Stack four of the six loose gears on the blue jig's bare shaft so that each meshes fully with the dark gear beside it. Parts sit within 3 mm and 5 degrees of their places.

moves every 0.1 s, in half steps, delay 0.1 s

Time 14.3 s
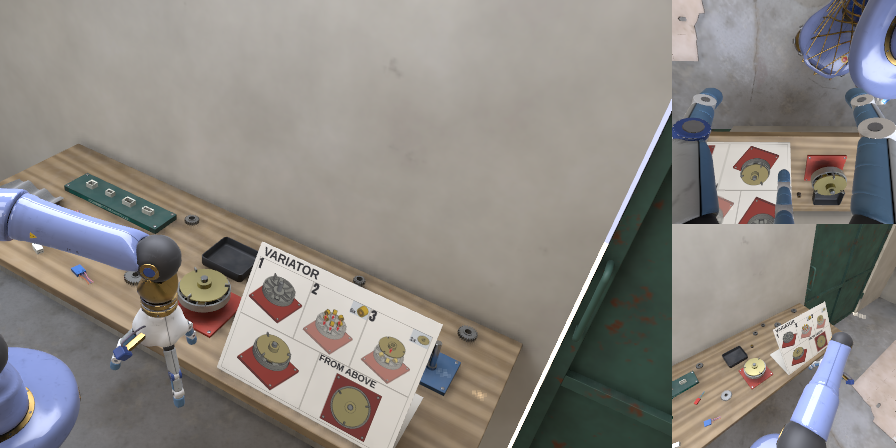C536 R447729447500600500446501584142t500418647i571541647m429541647e366662457

hold
R500496500
R500486500e500486500
R500474500e500472500
R500464500e500462500
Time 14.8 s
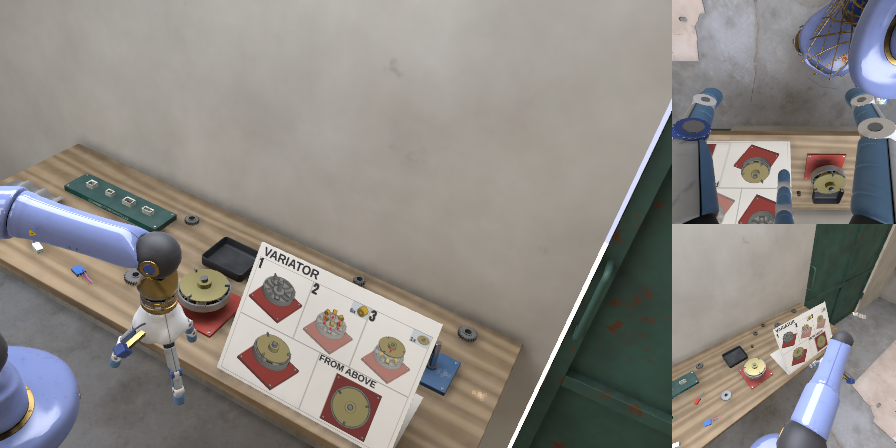C536 R447726447500600500446501584142t500418647i571541647m429541647e366659457

R500454500e500460500
R500448500e500458500
R500452500e500458500
R500458500e500458500
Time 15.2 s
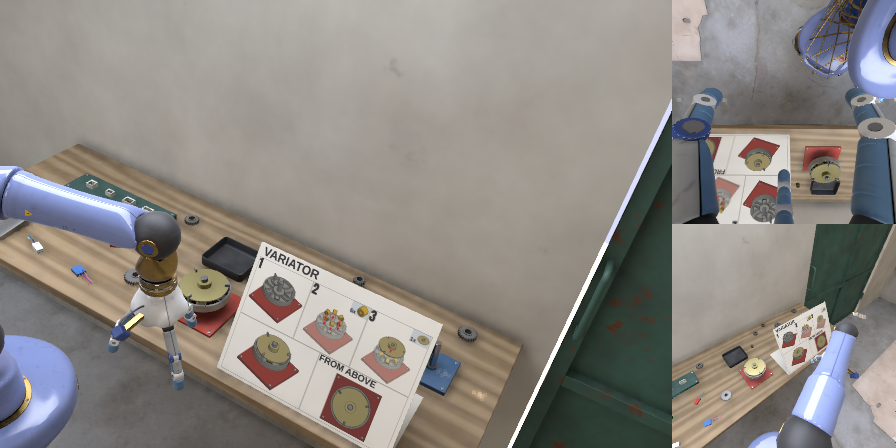C536 R447716447500600500446500584142t500418647i571541647m429541647e366650457

R500458500e500458500
R500458500e500458500
R500458500e500458500
R500458500e500460500
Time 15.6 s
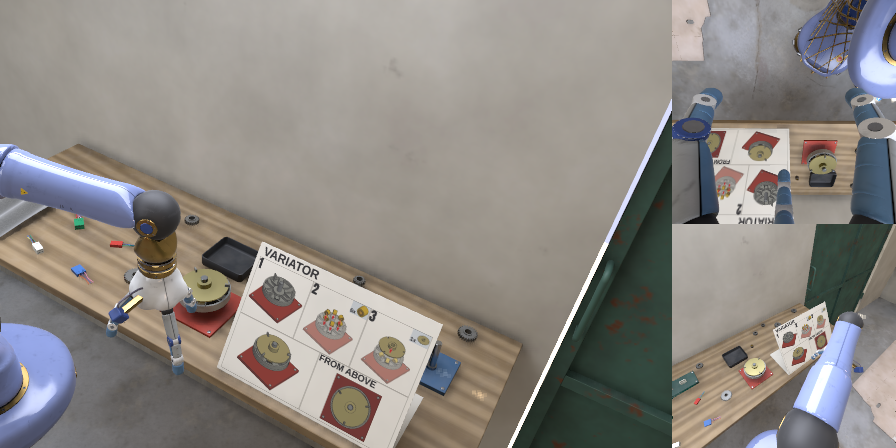C536 R447706447500600500446500584142t500418647i571541647m429541647e366641457

R500460500e500460500
R500460500e500460500
R500460500e500460500
R500462500e500460500
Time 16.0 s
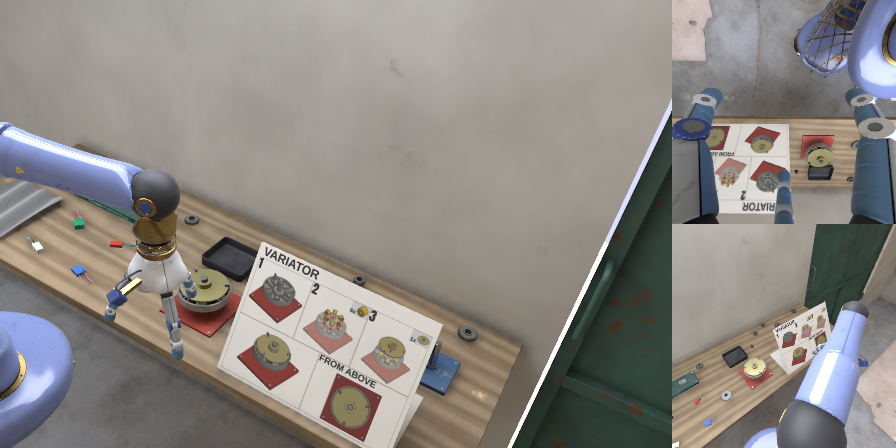C536 R447697447500600500446500584142t500418647i571541647m429541647e366632457

R500462500e500460500
R500464500e502460501
R500474500e502462501
R500488500e502478501
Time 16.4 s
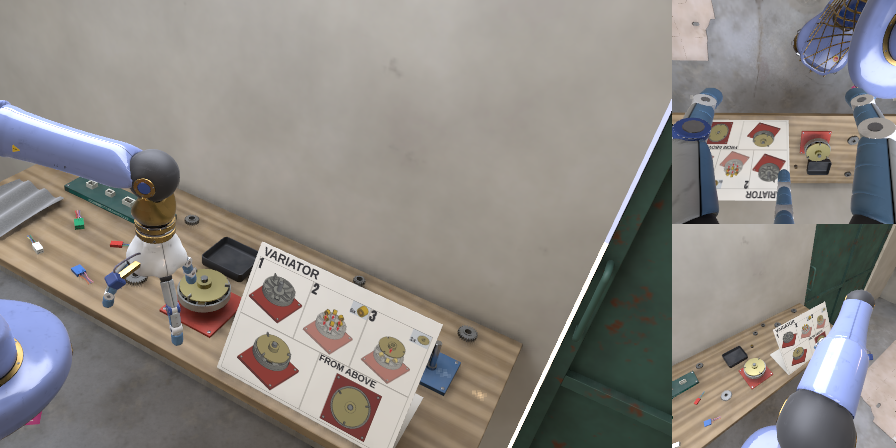C536 R447690447500600500446500584142t500418647i571541647m429541647e366623457

hold
hold
hold
hold
R501506516500496500500t500501500i499500500m501500500
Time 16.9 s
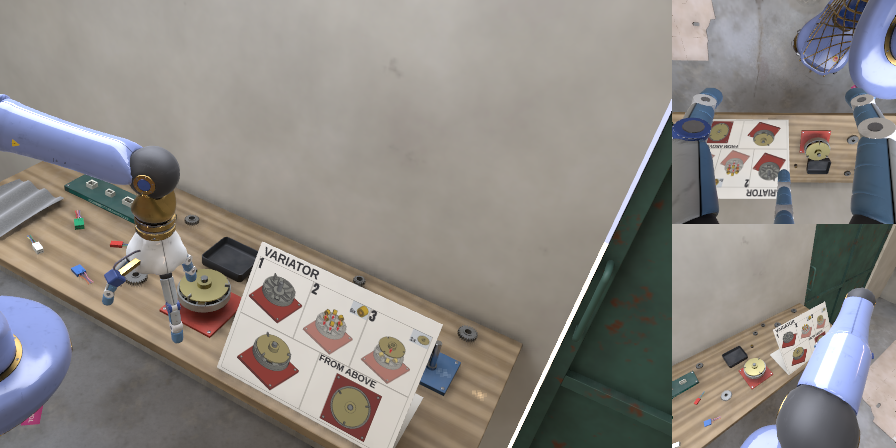C536 R447690447500600500446500584142t500418647i571541647m429541647e366622457

R504514535500490500500t500507500i494497500m506497500
R505524556500486500500t500512500i490494500m510494500
R506532572500482500500t500511500i491494500m509494500
R507534580500478500500t500509499i491495499m509495499
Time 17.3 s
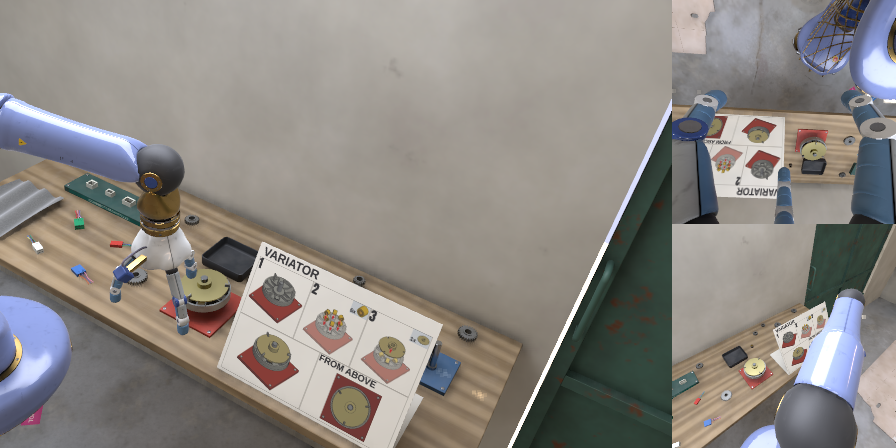C536 R448694457500600500440500580129t500428647i563536647m437536647e367622459

R507536585500476500500t500506500i491495500m509495500
R508536586501476498500t500505500i490495500m510495500
R508536586501476498500t500505500i490494500m510494500
R507536585502478501500t500507500i490494500m510494500
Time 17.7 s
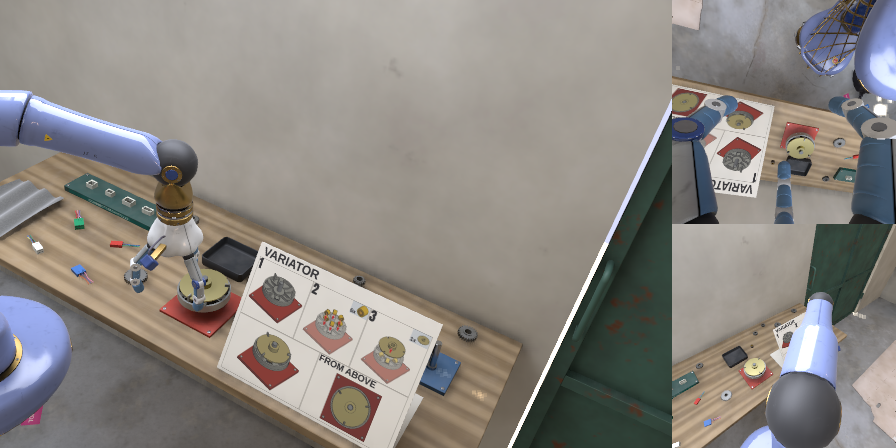C536 R450702476500600499426501567107t500436647i552530647m448530647e371623464

R507538585502478501500t500508500i490494500m510494500
R508538586501478498500t500508500i490494500m510494500
R508536586501478498500t500508500i490494500m510494500e520512547
R507536585501476498500t500508500i491495500m509495500
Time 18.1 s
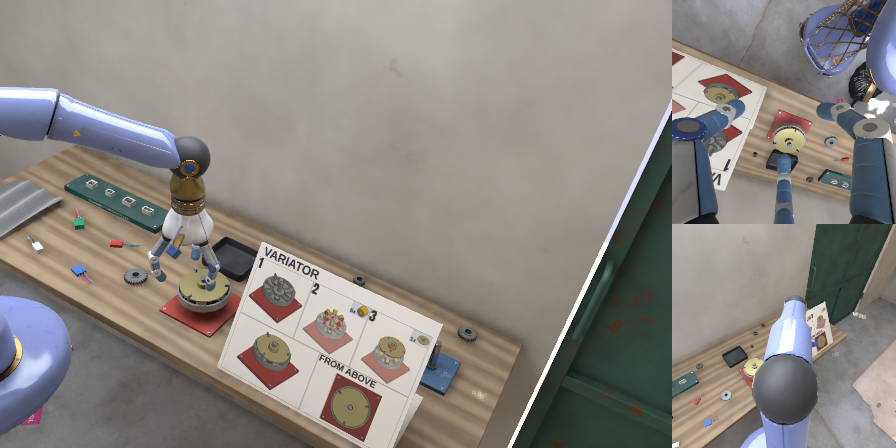C536 R451711495500600499416500554082t500445647i540523647m460523647e377626474

R507536585501476498500t500508500i496497500m504497500
R510536584503478500500t500511500i496498500m504498500
R510536584503478500500t500508500i499499500m501499500
R508536586501478498500t500506499i490494498m510494498
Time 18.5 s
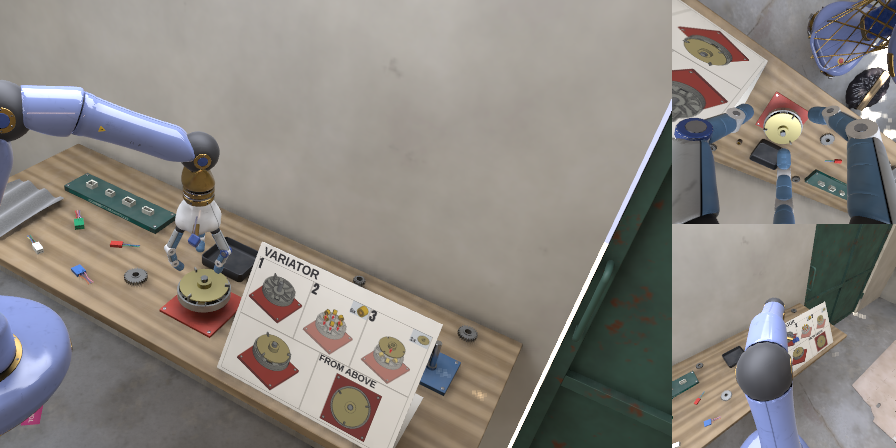C536 R453719514500600499407500538064t500457647i533519647m467519647e383630485

R507536585501476498500t500502500i499499500m501499500
R507536585503476500500t500503499i497499499m503499499
R510538584503478500500t500503500i504502500m496502500
R510538584501478498500
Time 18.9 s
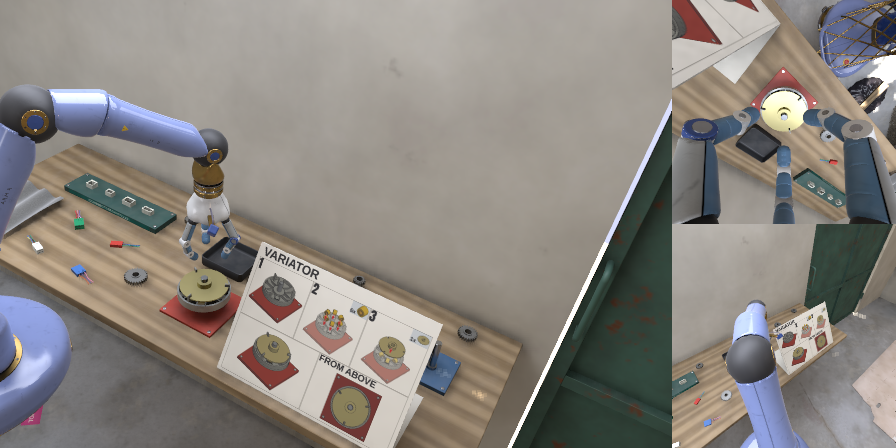C536 R454727533500600500402500521055t500461646i529517646m471517646e389638496

R510536584501478498500e522544554
R508534583501478498500
R507532578501478498500
R507524558501484498500
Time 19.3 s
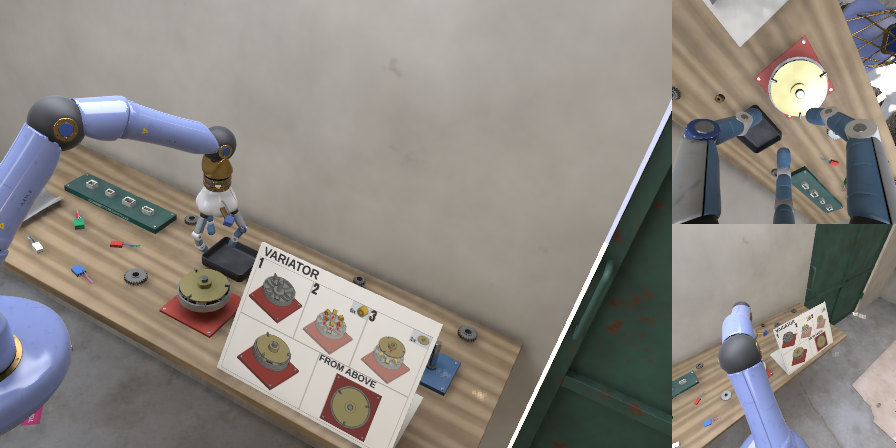C536 R455736552500600499400500504058t500463646i532518646m468518646e394648507

R505516536503490500500
R502508517
hold
hold
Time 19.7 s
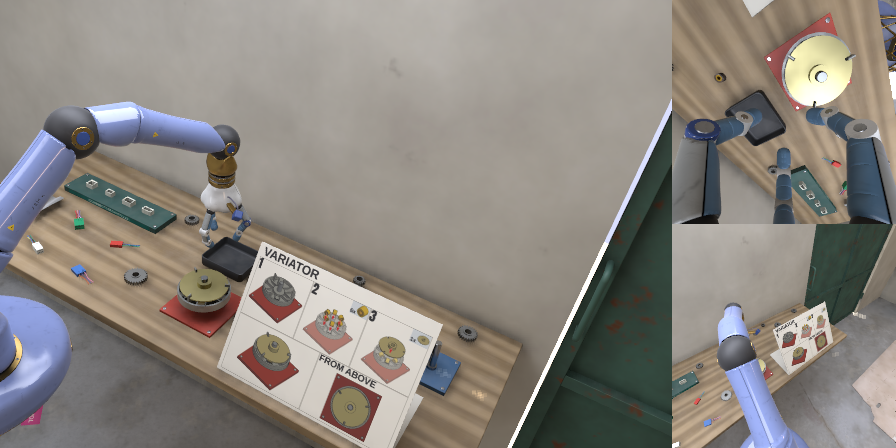C536 R456739559500600500400500497058t500463646i532518646m468518646e396651509

hold
hold
R500498500
B503498500
B508494500
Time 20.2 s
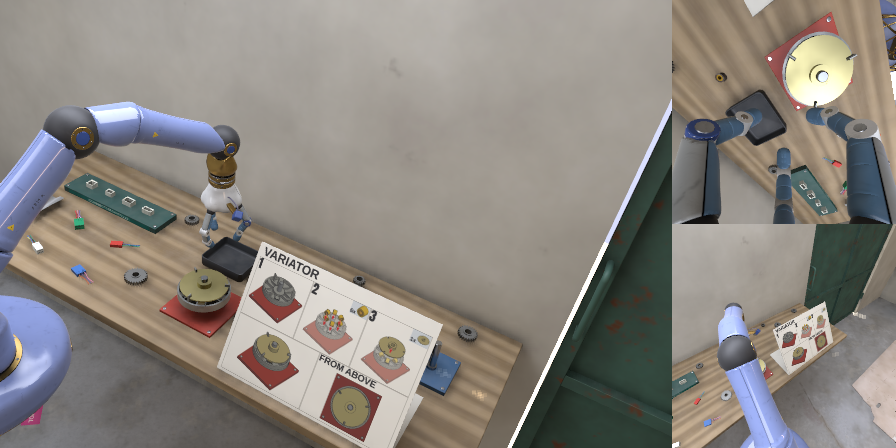C536 R456739559500600500400500497058t500463646i532518646m468518646e396651509

B514489500
B519484499
B523480499
B528477500
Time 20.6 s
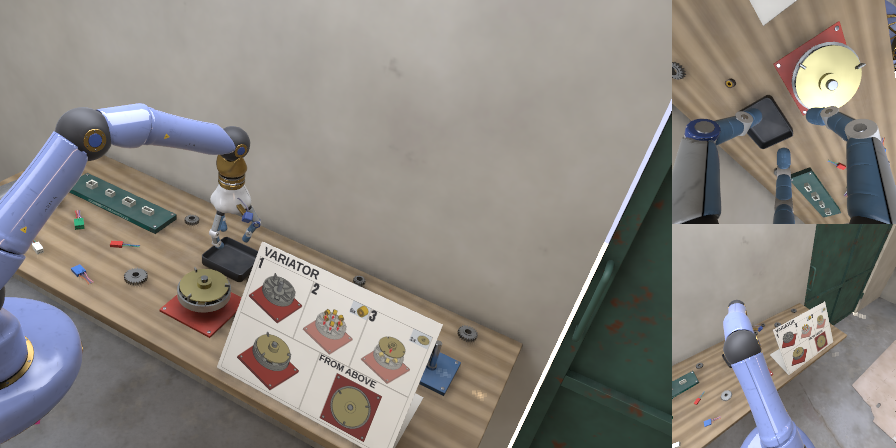C536 R465739557500600500400500497058t500463646i532518646m468518646e406651508

B533474500
B536471499
B538469499
B540467499
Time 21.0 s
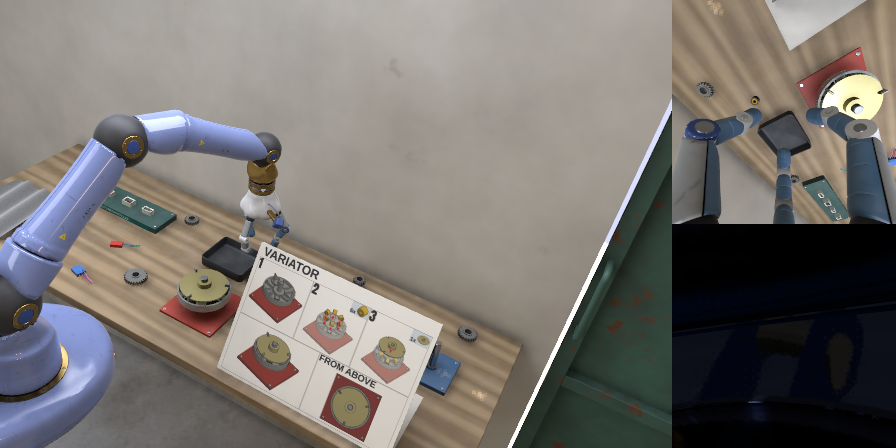C536 R484739555500600500400500498058t500463646i532518646m468518646e426651505

B542466499
B543466499
B542466499
B541467500
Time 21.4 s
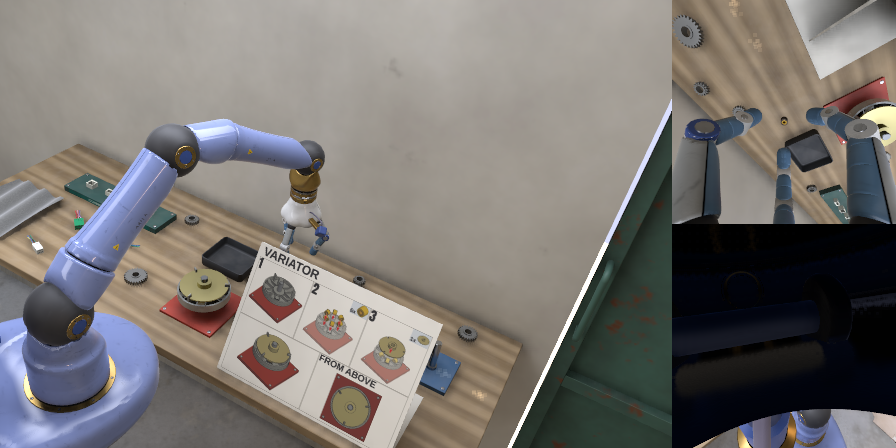C536 R508739551500600500400500498058t500463646i532518646m468518646e450651502

B539469500
B537470499
B533473499
B530476500
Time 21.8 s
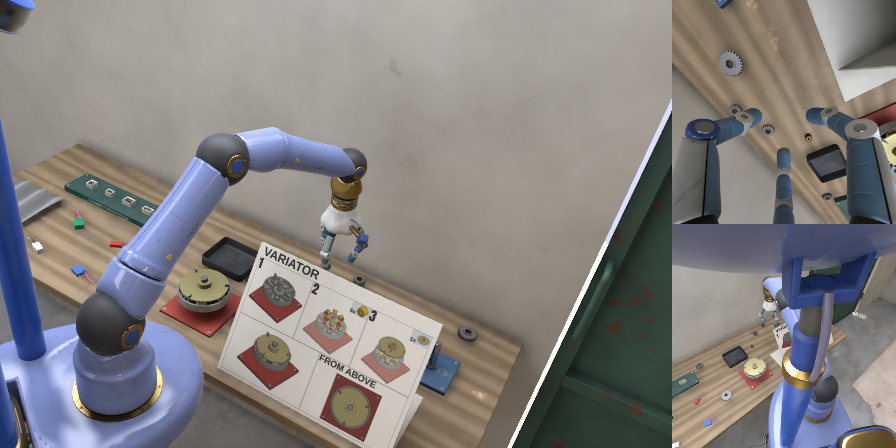C536 R530739548500600500400500498058t500463646i532518646m468518646e471651499

B525480500
B520484499
B515488499
B509492500
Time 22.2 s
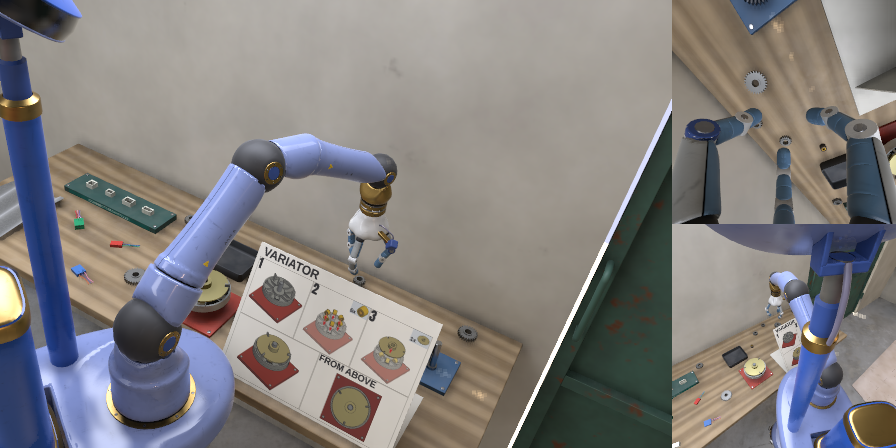C536 R543739547500600500400500498058t500463646i532518646m468518646e483651498

hold
hold
hold
hold
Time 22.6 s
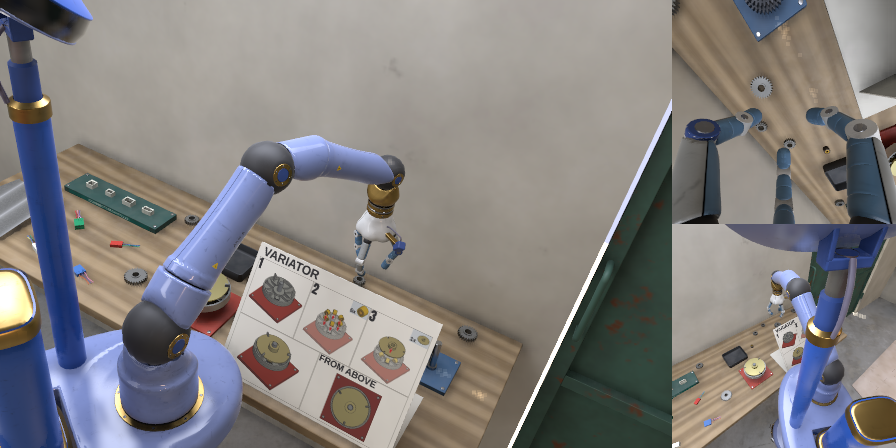C536 R545739546500600500400500498058t500463646i532518646m468518646e484651498

hold
hold
R500506513
R501516528
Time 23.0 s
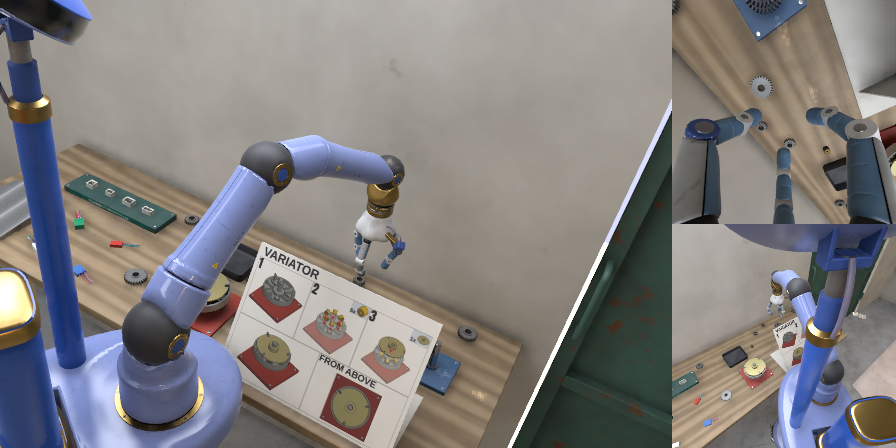C536 R545739546500600500400500498058t500463646i532518646m468518646e484652498

R501526548501500498500
R502534564504500498500
R502544574504498498500
R504552578
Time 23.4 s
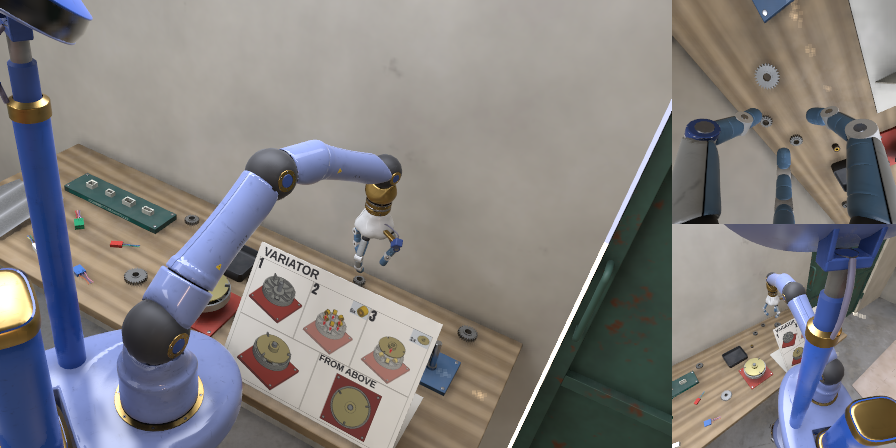C536 R545745558501600501400501498058t500463646i532518646m468518646e488663505

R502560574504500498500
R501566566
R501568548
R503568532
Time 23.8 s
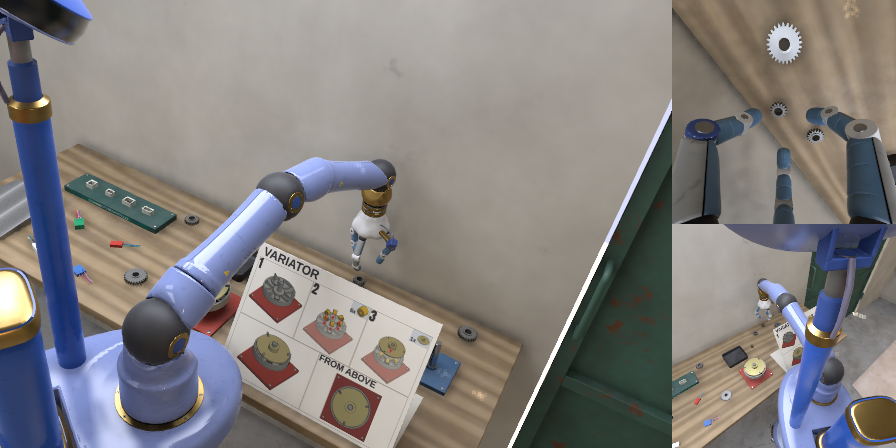C536 R546759573501600502400501498058t500463646i532518646m468518646e492682513

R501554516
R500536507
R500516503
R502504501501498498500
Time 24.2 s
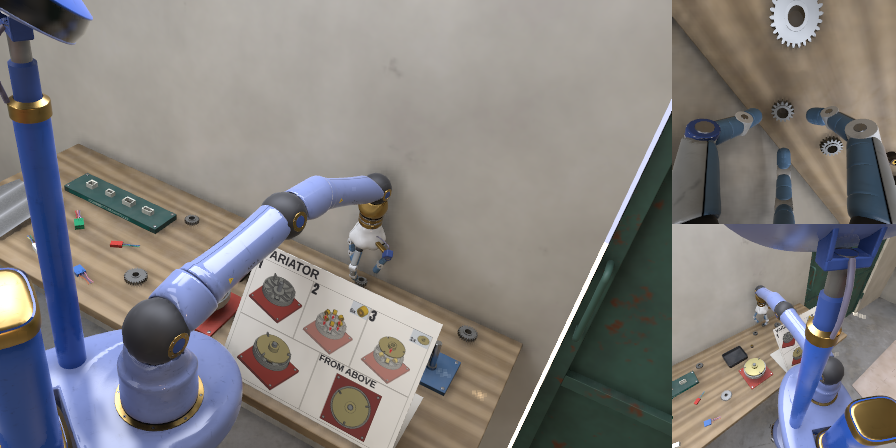C536 R546769576501600503400501498058t500463646i532518646m468518646e493689514

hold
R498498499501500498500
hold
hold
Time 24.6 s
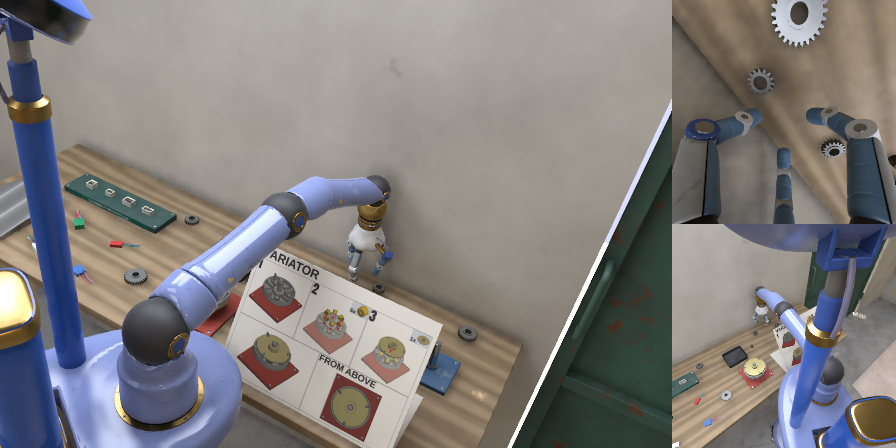C536 R546769576502600504400503497058t500463646i532518646m468518646e492687514

hold
R500490487
R499480472499502502500
R497466453499504502500
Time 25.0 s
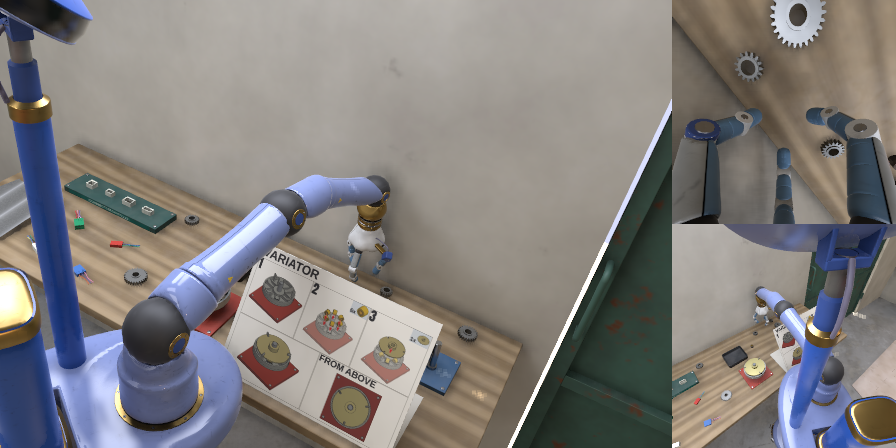C536 R546768574502600504400502497058t500463646i532518646m468518646e492682513

R495456439499504502500e480418477
R494448431497506500500
R494446428496506502500
R497448428496506502500
